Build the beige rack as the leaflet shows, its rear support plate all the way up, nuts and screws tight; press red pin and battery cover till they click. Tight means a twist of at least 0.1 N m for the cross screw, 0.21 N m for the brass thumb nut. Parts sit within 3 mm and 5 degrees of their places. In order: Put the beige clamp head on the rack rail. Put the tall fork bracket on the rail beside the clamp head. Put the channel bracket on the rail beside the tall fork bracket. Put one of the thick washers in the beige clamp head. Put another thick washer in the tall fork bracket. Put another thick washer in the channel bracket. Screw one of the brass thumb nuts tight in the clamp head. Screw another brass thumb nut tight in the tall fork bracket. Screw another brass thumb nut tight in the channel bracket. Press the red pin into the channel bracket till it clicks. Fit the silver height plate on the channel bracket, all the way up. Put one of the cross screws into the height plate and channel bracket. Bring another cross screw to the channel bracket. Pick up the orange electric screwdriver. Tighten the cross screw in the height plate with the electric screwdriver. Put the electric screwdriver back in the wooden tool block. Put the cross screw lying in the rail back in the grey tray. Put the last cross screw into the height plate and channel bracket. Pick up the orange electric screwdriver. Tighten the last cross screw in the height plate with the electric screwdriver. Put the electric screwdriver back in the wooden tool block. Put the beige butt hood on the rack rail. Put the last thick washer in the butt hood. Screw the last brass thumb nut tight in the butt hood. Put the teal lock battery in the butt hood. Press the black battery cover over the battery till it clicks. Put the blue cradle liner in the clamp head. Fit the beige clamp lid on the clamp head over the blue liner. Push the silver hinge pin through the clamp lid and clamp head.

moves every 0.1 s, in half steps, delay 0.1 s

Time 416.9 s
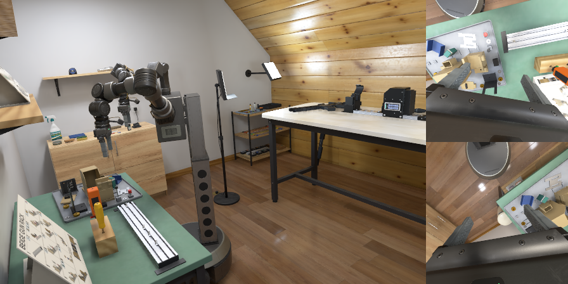C515 R355588714500600500514500401110e337506774 L362598595500600500514500401110e423517588

hold
R500496500 L500496500
R500486500e500486500 L500486500e500486500
R500470500e500470500 L500470500e500470500
R501456503e500456500 L502454501e500456500
R501446503e503450502 L501444503e501448503
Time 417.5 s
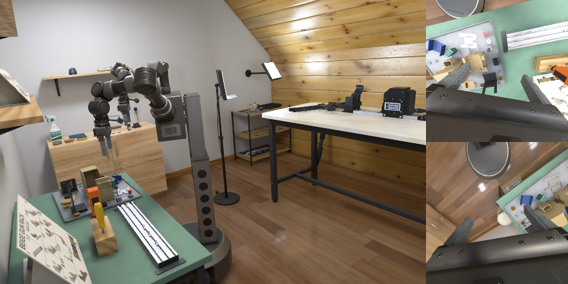C515 R354585714500600500514500401110e338503774 L362595594500600500514500401110e423514588

R501444503e503450502 L501444503e501448503
R500446500e503450502 L499446502e501450503
R500452500e502452501 L500452500e500454500
R500454500e500454500 L500454500e500454500
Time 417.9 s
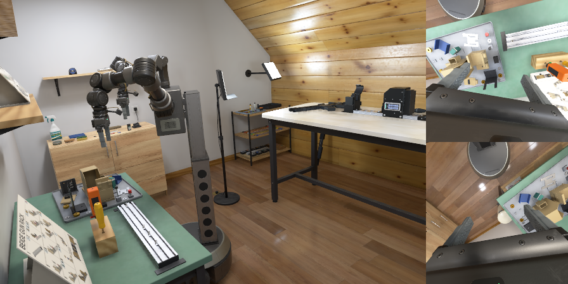C515 R355574714500600500514500401110e338493775 L363585595500600500514500401110e423505589

R500454500e498454499 L500454500e500454500
R500456500e498456499 L500456500e500454500
R500454500e500454500 L500454500e500454500
R500456500e500454500 L500456500e500456500
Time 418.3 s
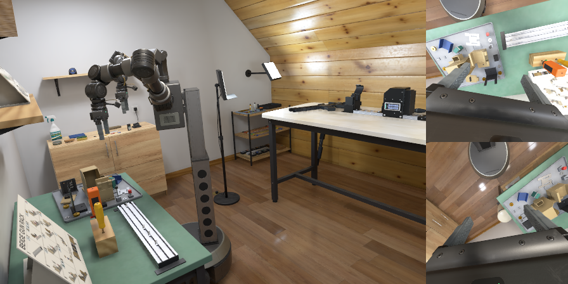C515 R355566714500600500514500401110e338484775 L362576595500600500514500401110e423496589

R500454500e500454500 L500454500e500456500
R500456500e500456500 L500456500e500456500
R500462500e497458498 L500462500e499458497
R501474503e493468496 L502474501e499468495
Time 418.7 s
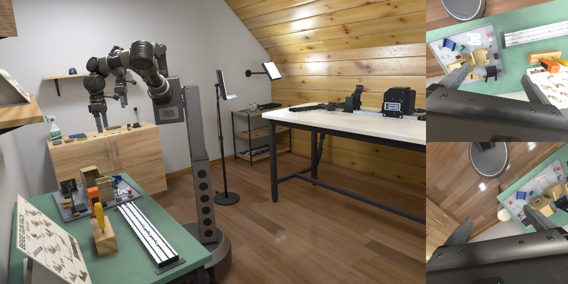C515 R354557714500600500514500401110e338476775 L362567595500600500514500401110e423487589

hold
hold
hold
hold
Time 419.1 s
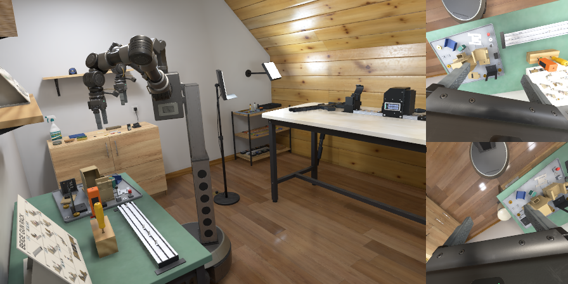C515 R355554714500600500514500401110e337472774 L363564595500600500514500401110e423483588

R500498500 L499496502
hold
R490500505500506500500
R474504512499516502500 L500500500
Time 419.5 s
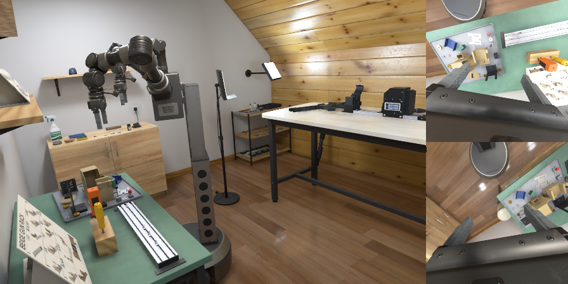C515 R355554714500600500514500401110e337472774 L362564595500600500514500401110e423483588

R452508522497530501500
R435512531496542500500e485502547
R415514540496554500500e485502559
R404516547495562501500e479510562
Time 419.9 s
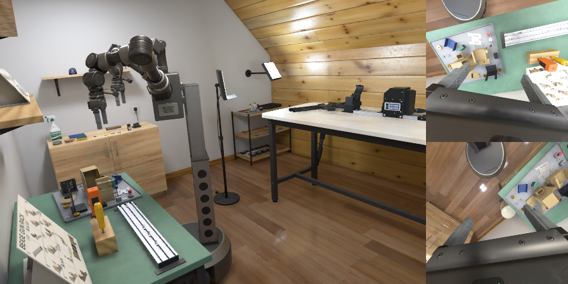C515 R347555718500600499497499400110e334473780 L363564594500600500514500401110e423483588

R398520548495568501500e469528563
R395524549493568500500e465534561
R396526547494566499500
R395528546494566499500
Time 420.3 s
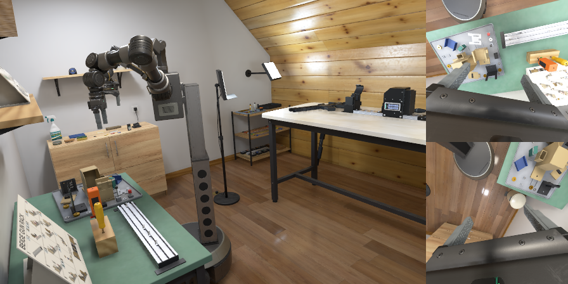C515 R328559726499600495455495411110e330477791 L363564595500600500514500401110e423483588

R395530546494568499500
R396532547494568499500e484528542
R398532548492566498500e490522536
R399532546492566498500
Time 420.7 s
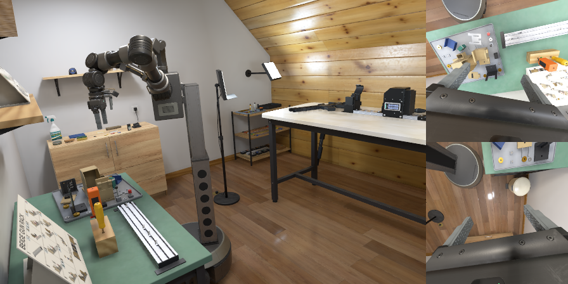C515 R308565735498600492421493439110e324484800 L362564595500600500514500401110e423483588

R400534545492564498500
R398538545492564498500
R398542545493564496500
R398542545491564495500
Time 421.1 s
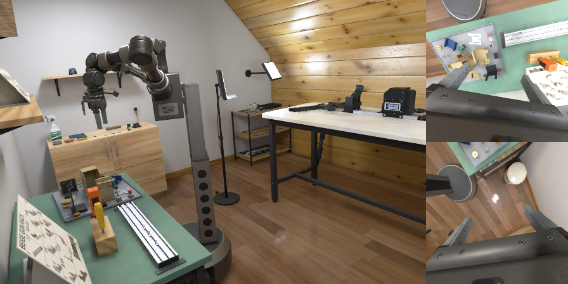C515 R288571744496599488403493478110e321491806 L363564595500600500514500401110e423483588

R405540541491560495500
R411538539491558495500
R426534533493548496500
R443526524495538497500
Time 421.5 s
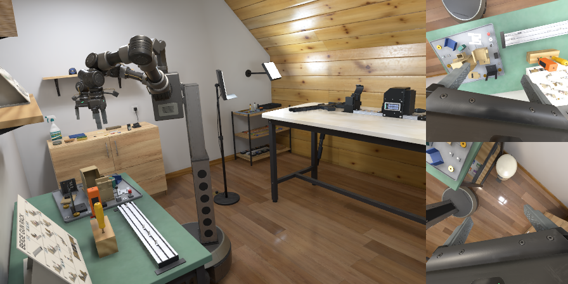C515 R270579753495599485402498519110e317501807 L362564595500600500514500401110e423483588

R464516513498522499500
hold
R497500498499502502500
R501498498
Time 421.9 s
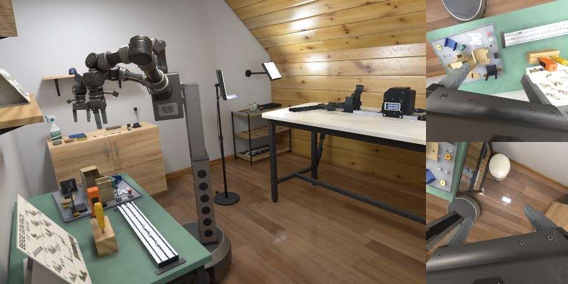C515 R261583757494599484407501537110e315505805 L362564595500600500514500401110e423483588

hold
B500500501
B500500507
B500500516
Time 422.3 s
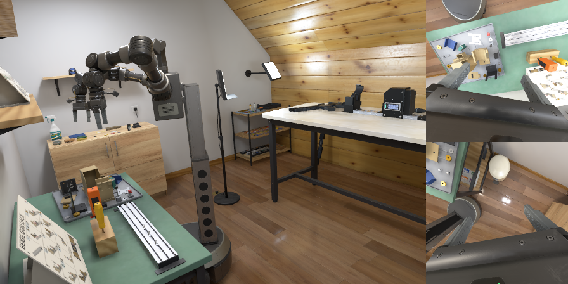C515 R262583756494598483407500537110e315505806 L363564595500600500515500401110e423483588

B500500528
R503498495 L505500496 B500500538
B500500548
R503498495 B500500556
